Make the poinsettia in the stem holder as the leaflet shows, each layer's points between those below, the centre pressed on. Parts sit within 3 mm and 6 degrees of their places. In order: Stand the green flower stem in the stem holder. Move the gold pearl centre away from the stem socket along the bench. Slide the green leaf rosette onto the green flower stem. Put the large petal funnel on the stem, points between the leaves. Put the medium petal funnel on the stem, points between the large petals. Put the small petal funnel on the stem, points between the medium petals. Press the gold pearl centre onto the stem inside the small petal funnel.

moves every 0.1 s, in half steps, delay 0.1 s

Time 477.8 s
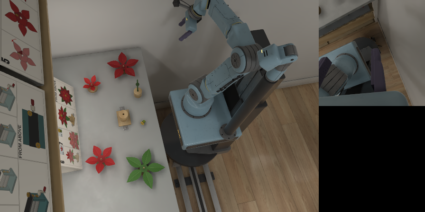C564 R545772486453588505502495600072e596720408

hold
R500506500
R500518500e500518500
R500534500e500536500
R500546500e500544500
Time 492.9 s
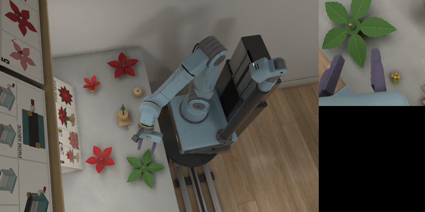C564 R504816349482574435404500526048e567735424

R502498490
hold
hold
R499522498
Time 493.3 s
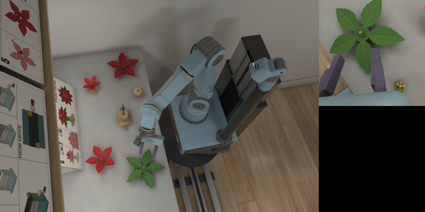C564 R505815346484573434403500523048e566735424

R497542497501500502500
R497544497
R500536497e459508507
R499532498e462508510
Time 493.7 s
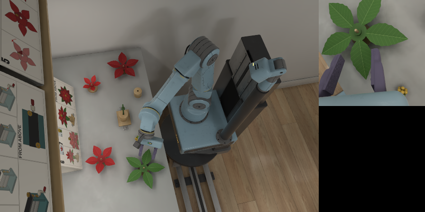C564 R504823345483573434403499523048e557737425

R498526501e469506507
R504516499
R509506498
hold
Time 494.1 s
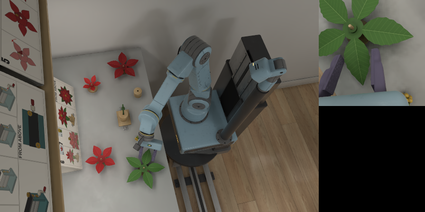C564 R504828345483573434403499523048e553738426

hold
hold
R500500500500500500483
hold
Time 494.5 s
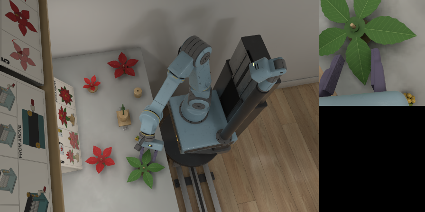C564 R505828345483573434403499523048e553737426

hold
hold
hold
hold
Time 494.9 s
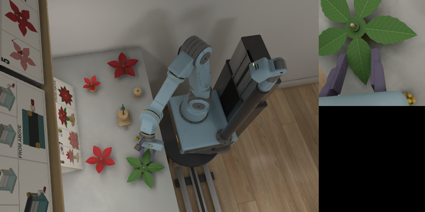C564 R505828345483573434403499523039e553737426

R500500500500500500490
hold
hold
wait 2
R500474500
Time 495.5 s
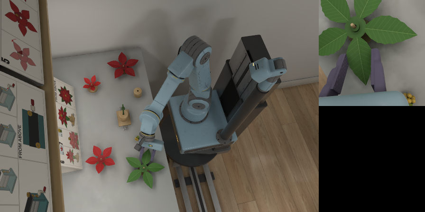C564 R505828345483573434403499523038e553737426

R500446503500502500500
R495430517500514500500
R486426534500526500500
R481430553500530500500
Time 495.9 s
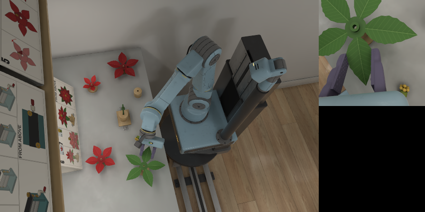C564 R504816348479573435405499530038e571735424

R478438569500532500500
R474446583500534500500
R475452587500532500500
R473458591500534500500
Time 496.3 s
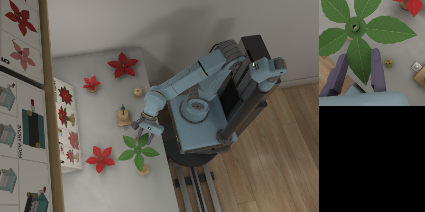C564 R500803364464573442415499552038e590736420

R473460591501534502500
R473464591500532500500e534510472
R473468594500532500500e523508474
R473474594502532499500
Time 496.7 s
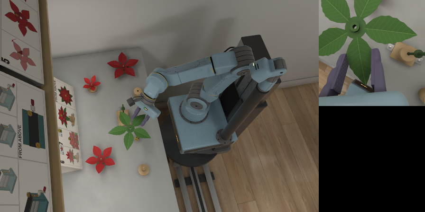C564 R494794384451573452430500571038e598738415

R474480593502532499500
R479490576500528500500
R484496557501520502500
R491500530501510502500
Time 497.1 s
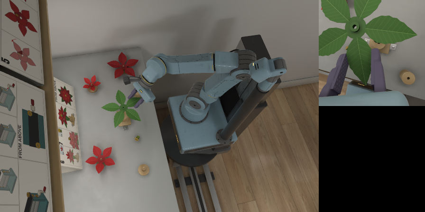C564 R490791402442573464447500585038e598738412

R496502511
hold
hold
R504512502
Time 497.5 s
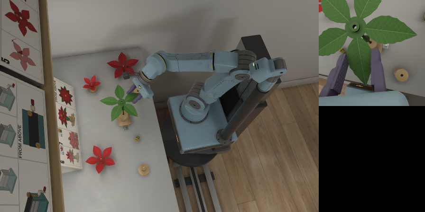C564 R489791404441573466449499586038e598738412

R505522503498500501500
R504522505
R503518503
R501516502
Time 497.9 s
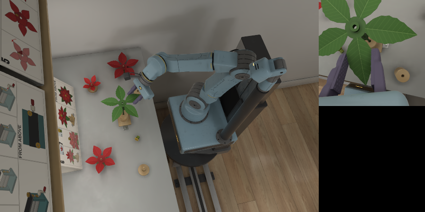C564 R490795405440572465449500586038e598738413

R500514500
R500512500
R502510499
R500506500
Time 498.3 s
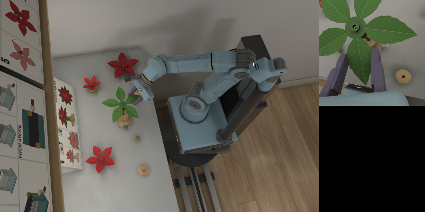C564 R490798405440572465449499586038e597738414

hold
hold
hold
R500518500
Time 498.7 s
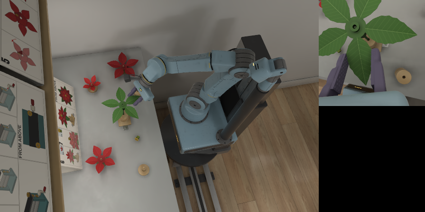C564 R490798405440572465449499586038e597738414

R501534502
R500538503
R503534503
R501522502
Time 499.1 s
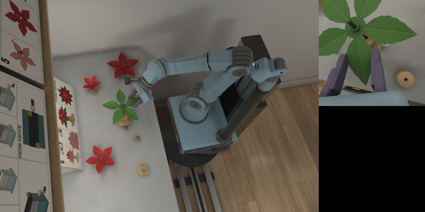C564 R490806406440572465449500586038e594737416

R501510502500500500510
R500502500500500500509
R500500500
hold
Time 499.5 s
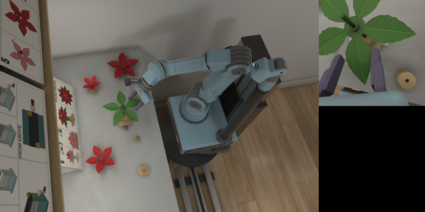C564 R490807406440572465449499586048e594737417

hold
hold
hold
R498482507
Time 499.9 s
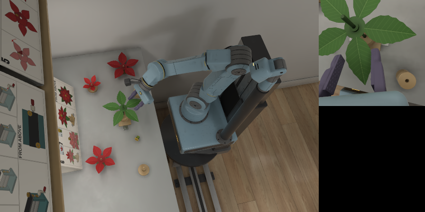C564 R490807406440572465449499586048e594737417

R495464519
R493470549
R490486577500500500503
R490498593
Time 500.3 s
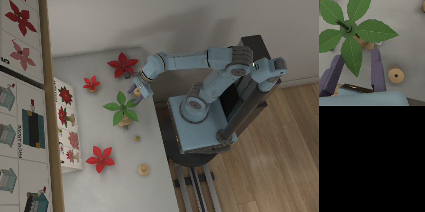C564 R488801416440572465449500586048e593736418

R492504599500502500500
R491508600
R492510599502502499500
R492514599
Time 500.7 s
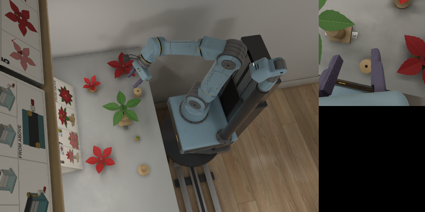C564 R487802438440572466450499587051e585735424

R492516599500502500500
R492518599500502500500
R494518597
R493522596502502499500
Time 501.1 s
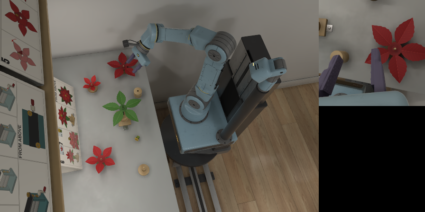C564 R485806459440573466451499587051e574735432

R493528590
R496532568500502500500
R497530544
R498518520
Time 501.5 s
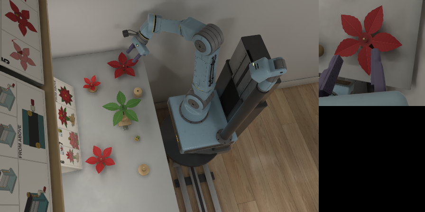C564 R484812475440573467452500588051e565736441

hold
hold
hold
R503520495500502500500
R507540492500504500500
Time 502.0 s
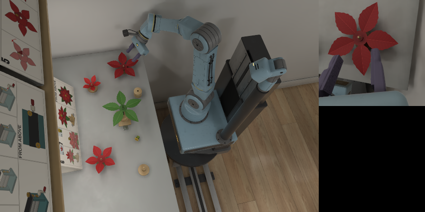C564 R484814475440573468452499588051e564736442

R505544493500504500500
R503536497
R502530499
R502526499
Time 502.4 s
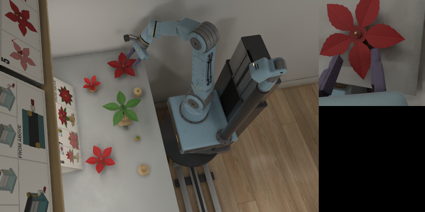C564 R485822474439573469454499589051e561737444

R502516496
R503506495
R503500495
hold
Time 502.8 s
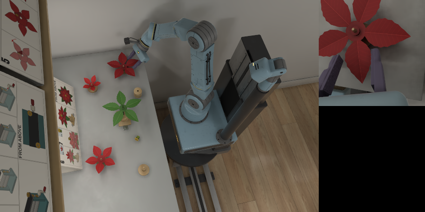C564 R486825473439573469454499589051e561737444

hold
R498500501500500500482
R500500500
hold
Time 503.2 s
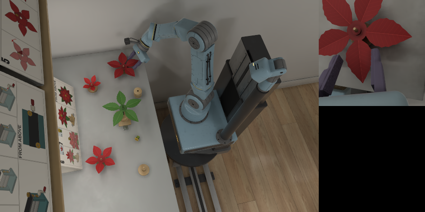C564 R486825473439573469454499589047e561737444

hold
hold
hold
R500500500500500500490
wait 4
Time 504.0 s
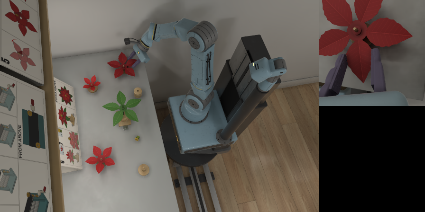C564 R486825473439573469454499589040e561737444

hold
hold
hold
R500472500
R499446496
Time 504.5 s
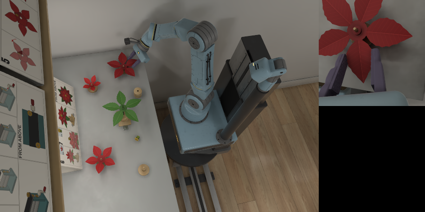C564 R486825473439573469454500589040e562737443

R500430477502490499500
R496428457500478500500
R496434434500472500500
R495442417500472500500
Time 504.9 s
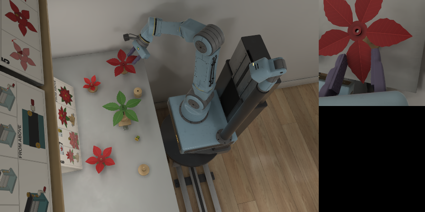C564 R486810467443573463445499583040e569735436

R495450404500472500500
R495456401497470500500
R494462400497470500500
R492466398500470500500
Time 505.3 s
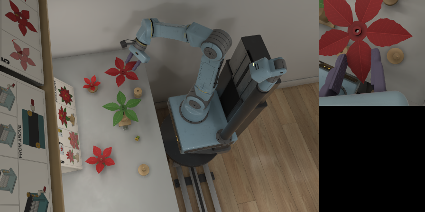C564 R484799446452573451428500570040e574735431

R494468397500470500500
R494470400497472500500
R494476400498472501500
R494482400500472500500
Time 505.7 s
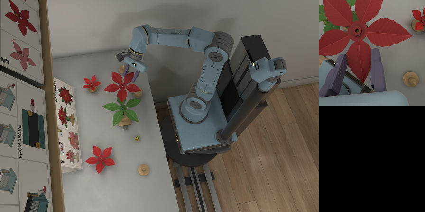C564 R483792424464573442415500552040e576735429

R496492418500478500500
R498498440499484498500
R498498466497490500500
hold
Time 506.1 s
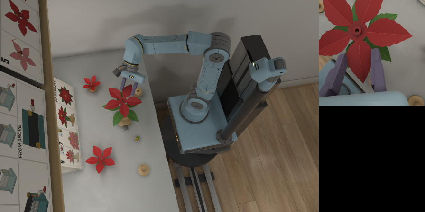C564 R482791407474573437408500539040e573735429

hold
hold
R501512502498500501500
R503522503495502504500
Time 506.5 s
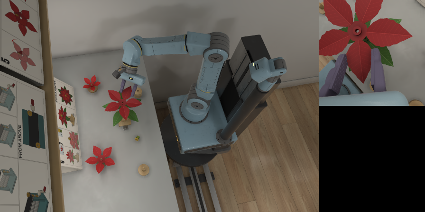C564 R482791407474573436407500538040e573735429

R501520502
R500514500498500501500
R500512500
R501512502
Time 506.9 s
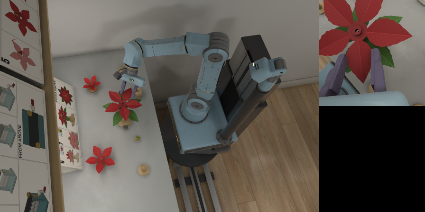C564 R482795407473571435408499538040e572735429

hold
hold
hold
R499514498
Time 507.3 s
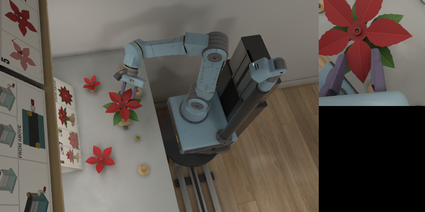C564 R482796407473571435408500538040e572735430

R499526498
R500530500
R501528502
R500516500
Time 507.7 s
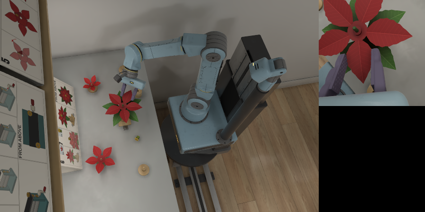C564 R482801407473571435408500538040e570735430

R500508500500500500510
hold
hold
hold
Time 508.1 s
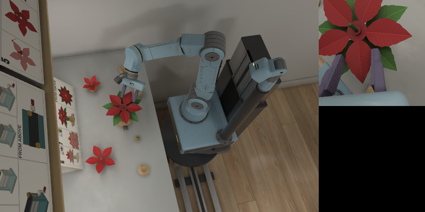C564 R482803407473571435408499538050e570735430

hold
hold
R495480497502502499500
R487462487503502497491
R479466458507506497500
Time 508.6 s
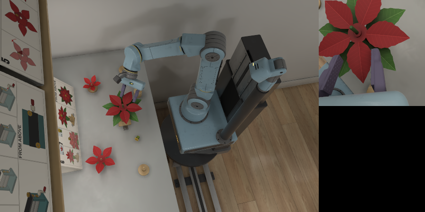C564 R481799406473571436408500539050e570735430

R471484426511510494500
R467496405514514492500
R468502403514514492500
R469506401515514493500
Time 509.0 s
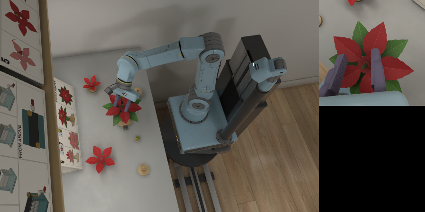C564 R474797388472579445412501547041e566735428

R471510400515514493500
R471516400512514493500e434512489
R471522403512514493500
R471536410515514493500
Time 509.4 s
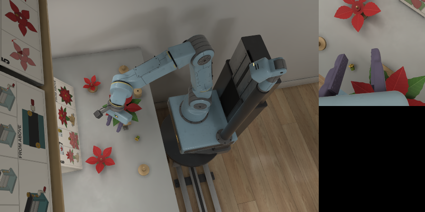C564 R467800367471585457418501557041e552738425

R475548415515512493500
R482552443511510494500
R490550472507508497500
R497530490504504499500
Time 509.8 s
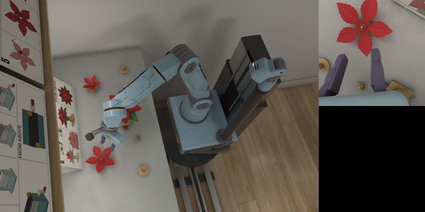C564 R463810354472590466422500563041e540742417

hold
R500500503
hold
hold
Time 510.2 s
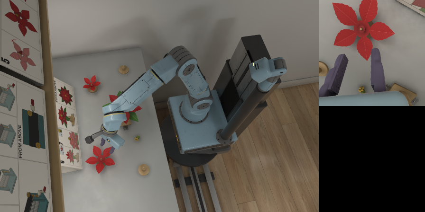C564 R463812353472590467422499563041e539743417

hold
R499522498
R499542498500502500500
R499546498
R499536498
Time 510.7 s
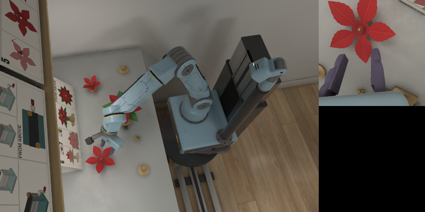C564 R463817353472590467423499564041e537744416

R500530500
R502526499
R503516497
R503506497
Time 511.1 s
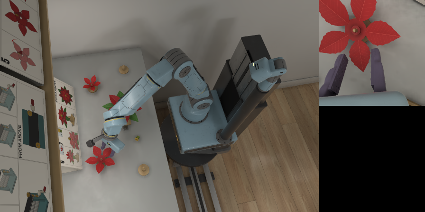C564 R463824353472590467423499564041e535745415

hold
R502500499
R502500499502500499484
hold
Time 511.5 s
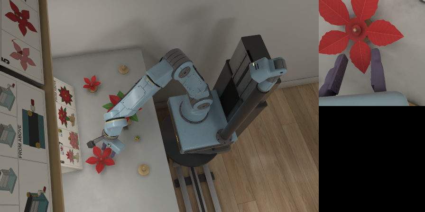C564 R463824352472590467423499564041e535745415

hold
hold
hold
hold
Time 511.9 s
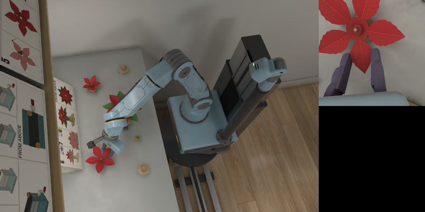C564 R463824352473591468423499564033e535745415

R500474500500500500490
R501448502
R508432517500506500500
R515432534500510500500
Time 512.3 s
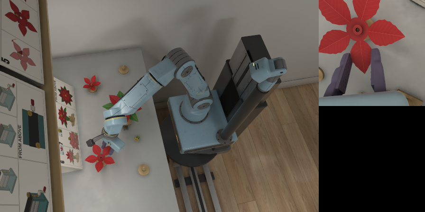C564 R464815354472591468424499565033e540743416

R526436554500512500500
R531448567500514500500
R535456575500514500500
R537460578502514499500
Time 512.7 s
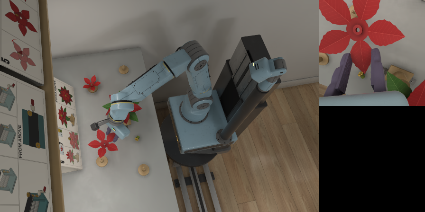C564 R471803368468590471431499572033e555737422

R538464579500514497500
R540466581502514499500
R538468582500514500500
R538470582500512500500
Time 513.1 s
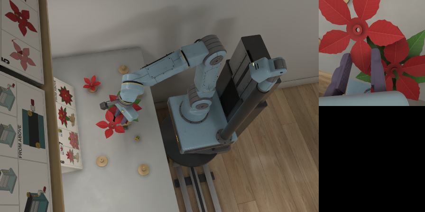C564 R480795385466590474439500579033e572735427

R538474579502512499500
R536476576502512499500
R527482563502510499500
R520492543500508497500
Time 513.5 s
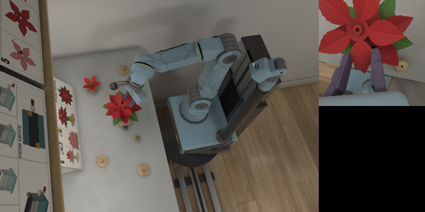C564 R487790401464591477446500584033e584735428

R510498522
R503500507500502500500
hold
hold
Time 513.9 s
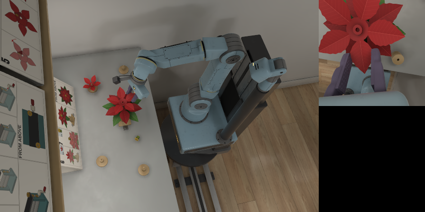C564 R489790404464591478448500585033e586735428

R499508498500500503500
R499518498498500504500
R500518500498500504500
R500514500
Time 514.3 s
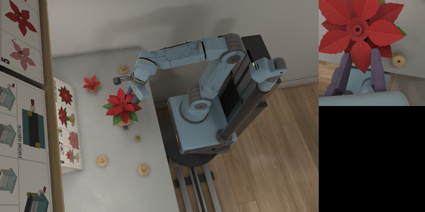C564 R489792404462590477448500585033e587735429

R500512500
R499510498
R500506500
hold
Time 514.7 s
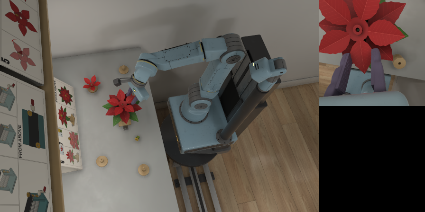C564 R489794404462590477448500585033e587735429

hold
hold
hold
R500518500
R500534500
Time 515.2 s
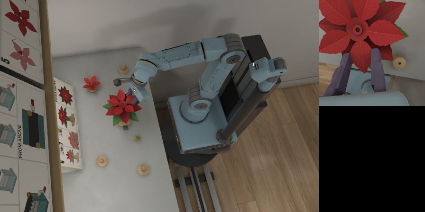C564 R489795404462590477448500585033e586735429

R500528500
R502512499500500500510
R500502500500500500508
R500500500
